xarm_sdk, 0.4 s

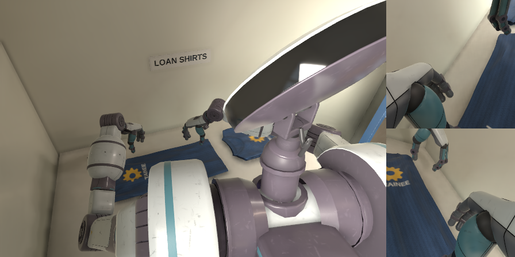R 739 74 141, 1 0 -100, 66 75 1, 66, tips 21 15 153, 30 101 155, 6 101 155. L 747 379 133, 0 0 -100, -92 39 0, 65, tips 21 -15 153, 30 -101 155, 6 -101 154. Base. Camera -206 192 959, 78 -9 -62, -12 -99 -1
right.set_servo_cartesian([738.6, 74.5, 141.1, 179.7, 0.3, 138.9])
right.set_gripper_position(469)
right.move_thumb(21.1, 14.8, 153.3)
right.move_index(29.7, 100.7, 154.8)
right.move_middle(5.8, 101.0, 154.6)
left.set_servo_cartesian([747.3, 379.3, 133.1, 179.8, 0.1, -113.1])
left.set_gripper_position(465)
left.move_thumb(21.3, -15.3, 153.3)
left.move_index(30.0, -100.7, 154.6)
left.move_middle(5.5, -101.0, 154.4)
base.move(0.0, 0.0, 0.0)

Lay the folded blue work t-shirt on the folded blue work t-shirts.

right.set_servo_cartesian([699.1, 111.9, 138.7, 180.0, 0.0, 151.0])
right.set_gripper_position(473)
right.move_thumb(21.2, 14.5, 153.3)
right.move_index(29.7, 100.1, 154.8)
right.move_middle(5.8, 101.2, 154.6)
left.set_servo_cartesian([747.4, 341.1, 127.5, 180.0, 0.0, -125.7])
left.set_gripper_position(467)
left.move_thumb(21.2, -15.6, 153.3)
left.move_index(30.0, -100.2, 154.6)
left.move_middle(5.5, -100.5, 154.4)
base.move(0.2, 0.1, 0.0)
